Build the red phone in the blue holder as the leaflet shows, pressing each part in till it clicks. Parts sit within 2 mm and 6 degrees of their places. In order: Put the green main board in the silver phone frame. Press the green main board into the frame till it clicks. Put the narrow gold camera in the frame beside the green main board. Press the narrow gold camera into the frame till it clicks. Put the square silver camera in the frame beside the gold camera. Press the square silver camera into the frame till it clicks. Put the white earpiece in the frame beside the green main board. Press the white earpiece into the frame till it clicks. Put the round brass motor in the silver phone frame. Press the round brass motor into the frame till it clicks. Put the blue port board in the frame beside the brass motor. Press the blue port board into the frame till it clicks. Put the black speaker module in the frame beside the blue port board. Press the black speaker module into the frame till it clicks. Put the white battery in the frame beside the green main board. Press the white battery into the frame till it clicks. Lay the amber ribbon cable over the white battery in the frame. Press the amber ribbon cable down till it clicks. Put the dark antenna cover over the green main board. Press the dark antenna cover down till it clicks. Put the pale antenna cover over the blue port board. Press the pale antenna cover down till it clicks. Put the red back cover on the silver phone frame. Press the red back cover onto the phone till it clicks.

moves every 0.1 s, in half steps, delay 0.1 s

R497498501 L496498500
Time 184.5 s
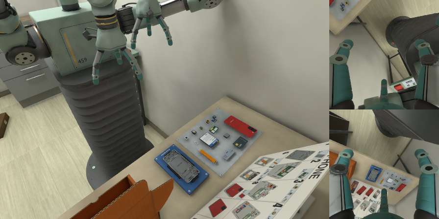C542 R459578388500600500579500561142t500418647i571541647m429541647e402481371 L485569433500600500421500439142t500582647i571459647m429459647e544534460

R489498494
R476498485
R455498469
R438498455
R424498443
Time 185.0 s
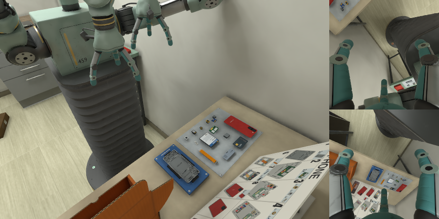C542 R455578385500600500579500561142t500418647i571541647m429541647e396481368 L485569433500600500421500439142t500582647i571459647m429459647e544534460

R415498438e418510442
R414498437e411524424
R415498438e407538411
R426498444e417542418
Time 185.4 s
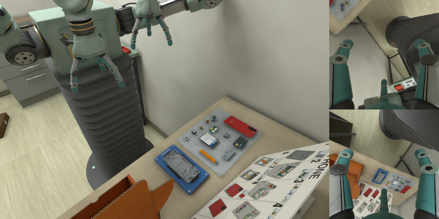C542 R442578375500600500579500561142t500418647i571541647m429541647e381483358 L485569433500600500421500439142t500582647i571459647m429459647e544534460

R439498453e431542430
R457498470e453532452
L498498504
hold
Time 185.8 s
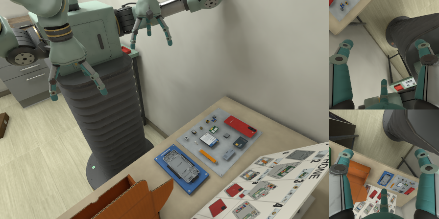C542 R433578367500600500579500561142t500418647i571541647m429541647e371489349 L485569433500600500421500439142t500582647i571459647m429459647e544534460

hold
R499498502
hold
hold
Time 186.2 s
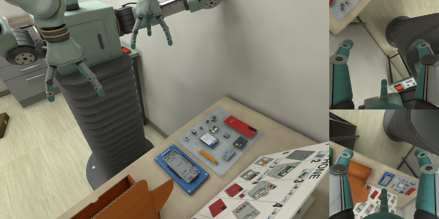C542 R432578367500600500579500561142t500418647i571541647m429541647e371489348 L485569433500600500421500439142t500582647i571459647m429459647e544534460

hold
hold
R495496502
hold
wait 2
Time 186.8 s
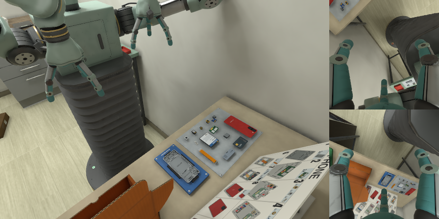C542 R432578367500600500579500561142t500418647i571541647m429541647e371489348 L485569433500600500421500439142t500582647i571459647m429459647e544534460

hold
B503497501
B510490502
B521480505
B531471508
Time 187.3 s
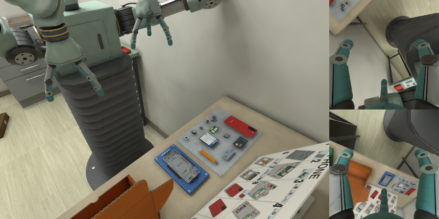C542 R432578365500600499579501562142t500418647i571541647m429541647e371489343 L485569432500600500421499439142t500582647i571459647m429459647e543534456

B539463510
B545457510
B548454511
B547455511
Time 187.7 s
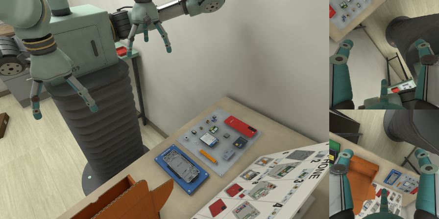C542 R432578341500600500577500564142t500418647i571541647m429541647e371489318 L483569409500600500423500437142t500582647i571459647m429459647e541534435

B544458511
B538464510
B531471508
B521480505
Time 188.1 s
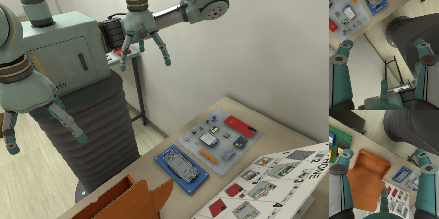C542 R432578318500600501575500566142t500418647i571541647m429541647e373489296 L482569388500600501425500434142t500582647i571459647m429459647e539534418

R501496510 B511490502
hold
hold
hold
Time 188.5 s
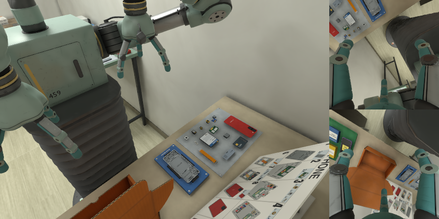C542 R433578314500600500575500566142t500418647i571541647m429541647e373488292 L482569383500600501425500434142t500582647i571459647m429459647e539534415

hold
hold
hold
hold
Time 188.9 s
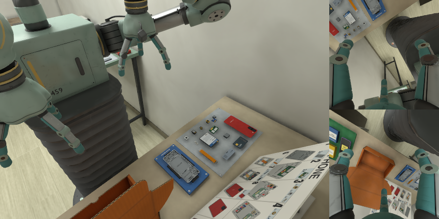C542 R433578314500600500575500566142t500418647i571541647m429541647e374489292 L482569384500600500425500434142t500582647i571459647m429459647e539534415

hold
hold
hold
hold
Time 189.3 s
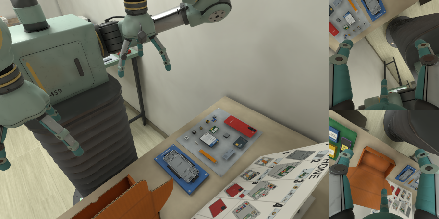C542 R433578314500600500575500566142t500418647i571541647m429541647e373489292 L482569383500600500425500434142t500582647i571459647m429459647e539534415

hold
hold
hold
hold
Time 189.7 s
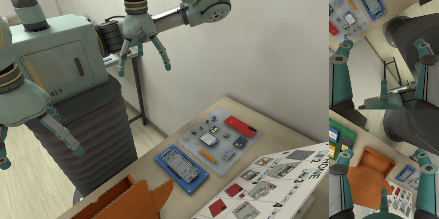C542 R433578314500600500575500566142t500418647i571541647m429541647e374489292 L482569383500600500425500434142t500582647i571459647m429459647e539534415

hold
hold
hold
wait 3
L513510500t500497500i498501500m502501500
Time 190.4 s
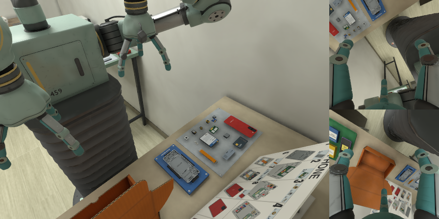C542 R433578314500600500575500566142t500418647i571541647m429541647e374489292 L482569383500600500425500434142t500582647i571459647m429459647e539534415

L533526498500498500500t500489500i490506500m510506500
L561546492500494500500t500488500i490506500m510506500
L583562490500492500500t500490500i491505500m509505500
L600572488498492499500t500493500i491505500m509505500
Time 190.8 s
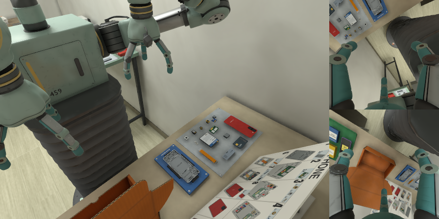C542 R433578314500600500575500566142t500418647i571541647m429541647e373489292 L488574382499600500426500432125t500570647i561465647m439465647e540540424

L606580490499492497500t500495500i490506500m510505500
L609582489499492497500t500495500i491506500m509505500
L610582487499492497500t500494500i491506500m509506500
L611582485499492497500t500493500i490505500m510506500
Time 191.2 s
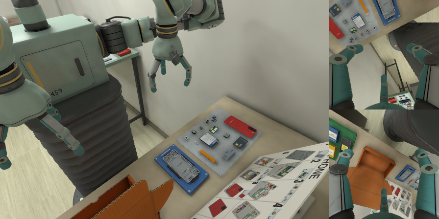C542 R433578314500600500575500566142t500418647i571541647m429541647e373489292 L506587380499600501430500429103t500563647i550471647m450471647e540550438

L611582485499492497500t500492500i490505500m510506500
L611582485499490497500t500492500i496502500m504502500
L610582487499490497500t500492500i496502500m504502500
L608580486499490497500t500492500
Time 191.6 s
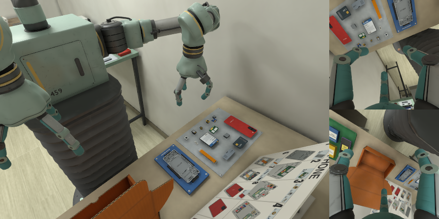C542 R433578314500600500575500566142t500418647i571541647m429541647e373489292 L524601378499600501433500425083t500553647i541476647m459476647e539557445

L603576486499492497500t500498500i492505499m508505499
L589566487498494499500t500481496i473516491m527516491
L571552491498496499500t500495499i495503499m505503499
L541530495t500501500i509495501m491495501
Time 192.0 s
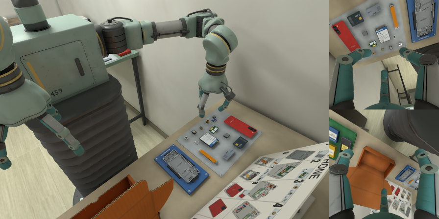C542 R433578314500600500575500566142t500418647i571541647m429541647e373489292 L541614376499600501437500422048t500539645i525486643m475486643e539561445

L520512497499498497500i515491504m485491504
L503502499
hold
hold
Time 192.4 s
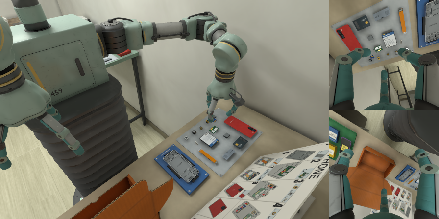C542 R433578314500600500575500566142t500418647i571541647m429541647e373489292 L545617375500600500438500422072t500545646i538478647m462478647e539562445

hold
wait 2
L494492499
hold
hold
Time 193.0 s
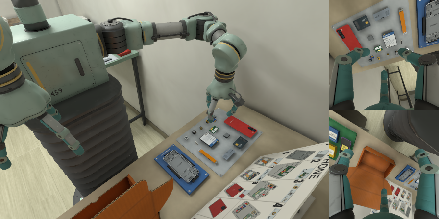C542 R433578314500600500575500566142t500418647i571541647m429541647e373489292 L545617375500600500438500422073t500545646i538478647m462478647e539562445

hold
hold
L497514505499482497500t500494494i494504492m506504492
L496532511497464494500t500489491i489506486m511506486
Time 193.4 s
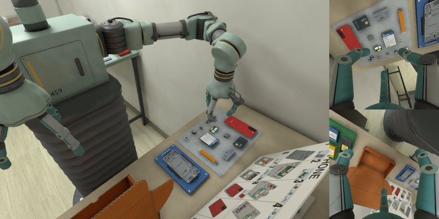C542 R433578314500600500575500566142t500418647i571541647m429541647e373489292 L545617375500600500439500421069t500543645i536479645m464479645e539562445

L497550519497440489500t500488488i490506488m510506488
L497554519497426485500t500489494i497502500m503502500
L497556519498416483500t500486494i484509494m516509494
L495558518501412482500t500504501i498501497m502501497
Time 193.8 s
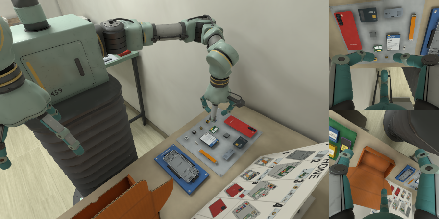C542 R433578314500600500575500566142t500418647i571541647m429541647e373489292 L545625377506600500467502406045t500529635i527484637m473484637e538565448

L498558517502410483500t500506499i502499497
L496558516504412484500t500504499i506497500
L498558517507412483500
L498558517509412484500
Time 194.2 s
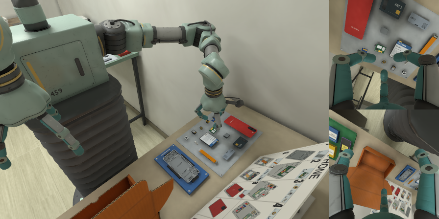C542 R433578314500600500575500566142t500418647i571541647m429541647e373489292 L545635380514599507517504402043t500530633i525486633m475486632e538570447

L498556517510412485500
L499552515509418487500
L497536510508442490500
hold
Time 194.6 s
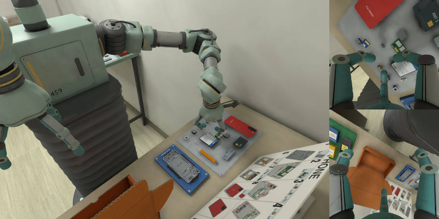C542 R433578314500600500575500566142t500418647i571541647m429541647e373489292 L545645384516597521564506424043t500529633i525486633m475485632e539577441

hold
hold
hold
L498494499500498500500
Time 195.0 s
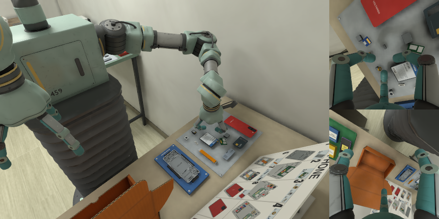C542 R433578314500600500575500566142t500418647i571541647m429541647e373489292 L545646384516596522568506427043t500529633i525486633m475485632e539578440

L505482487496482503500
L510472474490464506500
L519470458483442507500
L522478448477428508500
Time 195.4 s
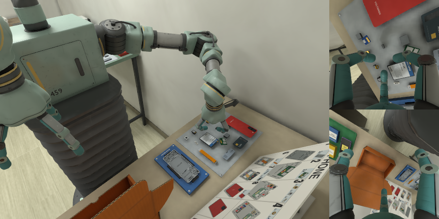C542 R433578314500600500575500566142t500418647i571541647m429541647e373489292 L547643380510597520579505438043t500529633i525486633m475485632e539578439

L524490443476418507500
L524502443473414503500
L523516444472416501500
L520524451474422497500
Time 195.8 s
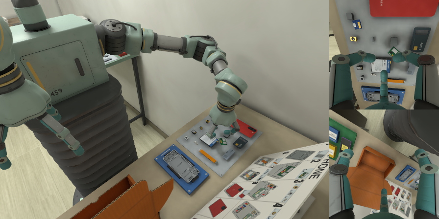C542 R433578314500600500575500566142t500418647i571541647m429541647e373489292 L551643371500600508598502481043t500529633i525486633m475485632e538583435

L513518468483444498500
L504508484
L500500496
hold
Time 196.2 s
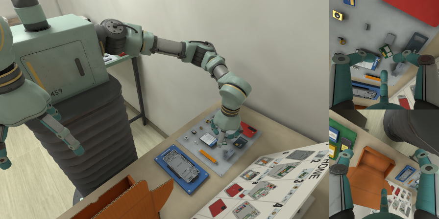C542 R433578314500600500575500566142t500418647i571541647m429541647e373489292 L553646366500600501600500505043t500529633i525486633m475485632e537587435

hold
hold
L501508507
L504520514
L505528516
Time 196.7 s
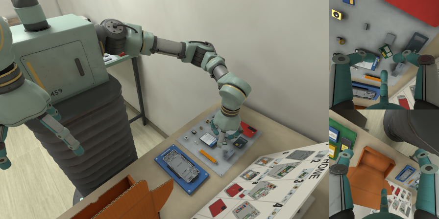C542 R433578314500600500575500566142t500418647i571541647m429541647e373489292 L553647366500600500600500505043t500529633i525486633m475485632e537587435

L503528511
L501524507
L499520502
L497512501
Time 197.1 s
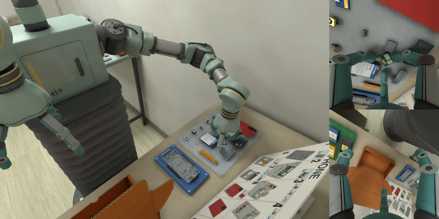C542 R433578314500600500575500566142t500418647i571541647m429541647e373489292 L554652368500600500600500505043t500529633i525486633m475485632e536590436

hold
hold
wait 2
Lt500495500i496502500m503502500
Lt500494500m504502500
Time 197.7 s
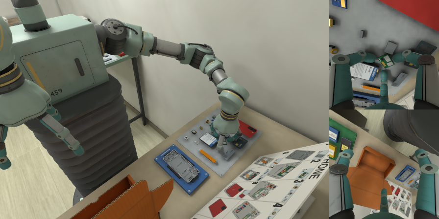C542 R433578314500600500575500566142t500418647i571541647m429541647e373489292 L554653368500600500600500505041t500528633i525486632m475486632e536590436

Li496502500
Lt500497500i496502500m504502500
Lt500497500i496502500m504502500
Li496502500m504502500
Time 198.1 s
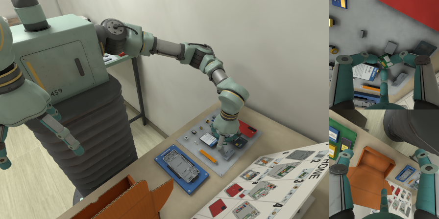C542 R433578314500600500575500566142t500418647i571541647m429541647e373489292 L554653368500600500600500505031t500523633i520488633m480488633e536590436

Lt500501500i499501500m501501500
Lt500499499i496502498m504502498
Lt500498498i495502497m504502497
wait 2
L498488499
L498478499
L496468498
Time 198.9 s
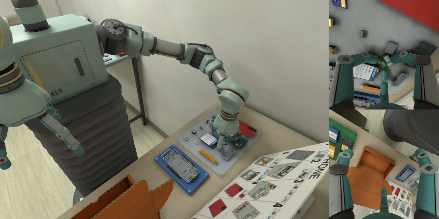C542 R433578314500600500575500566142t500418647i571541647m429541647e373489292 L554652368500600501600500505031t500523632i520489632m479489632e536589436

L494462499500502500500
L485458490500510500500
L473456478500520500500
L449464456500534500500
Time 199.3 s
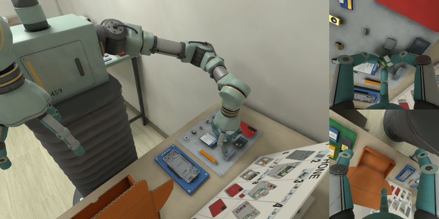C542 R433578314500600500575500566142t500418647i571541647m429541647e373489292 L553647368500600501600500503031t500523632i520489632m479489632e537587435

L426474435500548500500
L406486417500558500500
L399492409500562500500
L396496407500562500500
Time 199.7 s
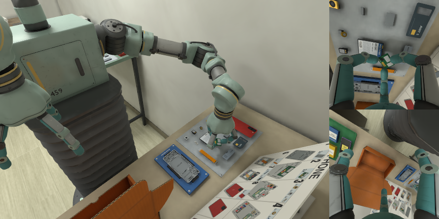C542 R433578314500600500575500566142t500418647i571541647m429541647e373489292 L542643357500600500597500476031t500523632i520489632m479489632e538587425

L396496407500562500500
L396500407498562499500
L400506411499562502500
L416516424499554502500
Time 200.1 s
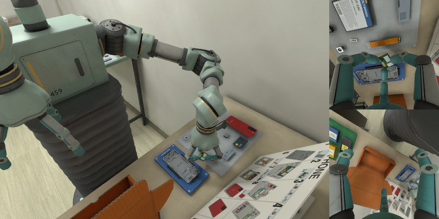C542 R433578314500600500575500566142t500418647i571541647m429541647e373489292 L527643343500600501585500447031t500523632i520489632m479489632e538587412

L433524443500544500500
L459520466498526499500
hold
hold
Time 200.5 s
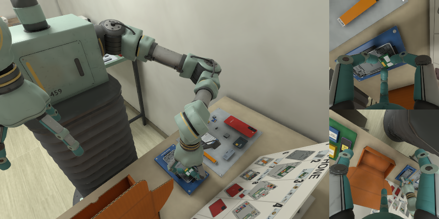C542 R433578314500600500575500566142t500418647i571541647m429541647e373489292 L515647332500600501567500426031t500523632i520489632m479489632e535589400

L497498501
hold
L497498501500500500500
L499500502500502500500
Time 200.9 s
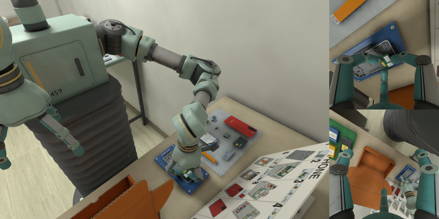C542 R433578314500600500575500566142t500418647i571541647m429541647e373489292 L514647332500600500566500425031t500523632i520489632m479489632e535590399

L499502502
L501504503500504500500
L501504503
L499504502
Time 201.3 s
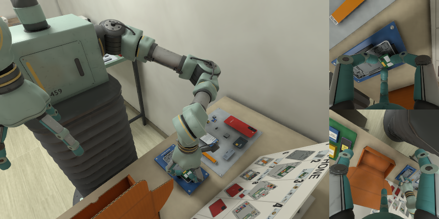C542 R433578314500600500575500566142t500418647i571541647m429541647e373489292 L514648332500600500565500424031t500523632i520489632m479489632e535590399

hold
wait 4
L499496502
L501498503
hold
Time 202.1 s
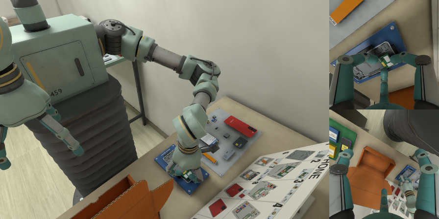C542 R433578314500600500575500566142t500418647i571541647m429541647e373489292 L514649332500600500565500424031t500523632i520489632m479489632e535590399

L499498502i496503498
hold
hold
Lt500499499i498501499m502501499
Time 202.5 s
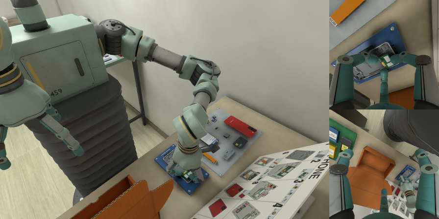C542 R433578314500600500575500566142t500418647i571541647m429541647e373489292 L514649332500600500565500424031t500524632i520489633m480489632e535590400

Lt500499500i499500500m500500501
Lt500502500i501499500m498499500
Lt500503500i503498500m497498500
Lt500505500i505497500m496498500
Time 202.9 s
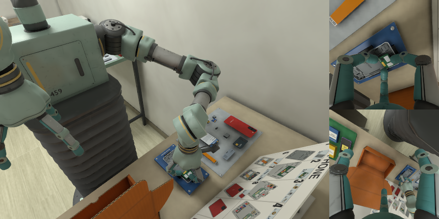C542 R433578314500600500575500566142t500418647i571541647m429541647e373489292 L514649332500600500565500424032t500525632i520489633m479488632e535590400

hold
hold
hold
Lm500499500
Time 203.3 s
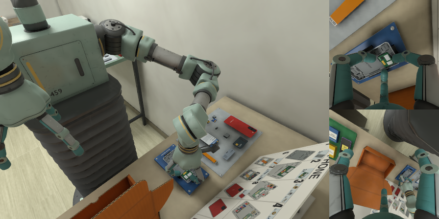C542 R433578314500600500575500566142t500418647i571541647m429541647e373489292 L514649332500600500565500424041t500529632i525486633m476486633e535590400

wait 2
L499486502t500503501i503498501m496498501
L499476502501500498500t500506506i510494510m489494510
L499466502500500496500t500514514i514492514m486492514e502488492
L499464502502500492500t500512512
L506466501502500492500
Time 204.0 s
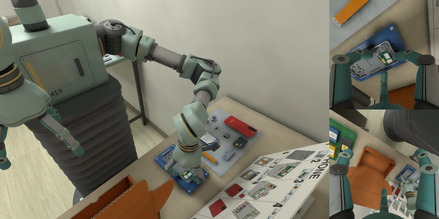C542 R433578314500600500575500566142t500418647i571541647m429541647e373489292 L514645332501600500565499424067t500540643i537479644m463479644e535588399

L517472502503500490500
L535482503502500488500e508470498
L546492507503500486500t500502500e510462499
L549496506503500486500
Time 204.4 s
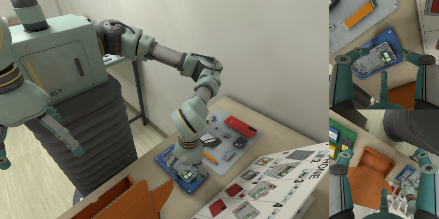C542 R433578314500600500575500566142t500418647i571541647m429541647e373489292 L518642333507600502565497424074t500544647i539477647m461477647e537583398

L545498506502500488500t500501500
L528498504
L515498501
hold
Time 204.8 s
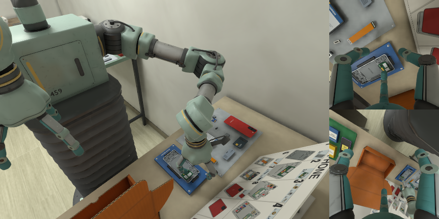C542 R433578314500600500575500566142t500418647i571541647m429541647e373489292 L525642333513599503564493424075t500545647i539477647m461477647e537580399

hold
hold
L497506501
L497516501
L500522500
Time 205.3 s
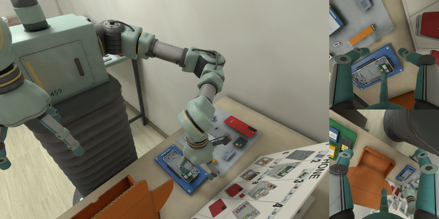C542 R433578314500600500575500566142t500418647i571541647m429541647e373489292 L526643333514599503564493424075t500545647i539477647m461477647e537581399

L500524500
L502526501
L503534504
L506538506e496512498
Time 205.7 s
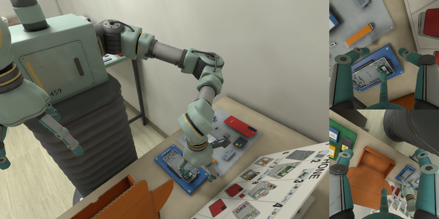C542 R432578314500600500575500566142t500418647i571541647m429541647e374489292 L525645333512599502564493424073t500545647i539477647m463477645e537583399

L509540505m497501502e497506496
L511538506m496501504
L510534508m495501505
L507522508m494501506
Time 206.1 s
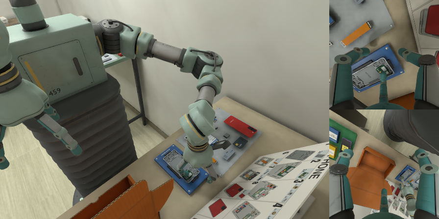C542 R432578314500600500575500566142t500418647i571541647m429541647e374489291 L525646332510599501564494424073t500545647i539477647m464477642e537582399

L505508507m493501507
L503490506m493501507
L500476504m493501506
L498478504m493501504
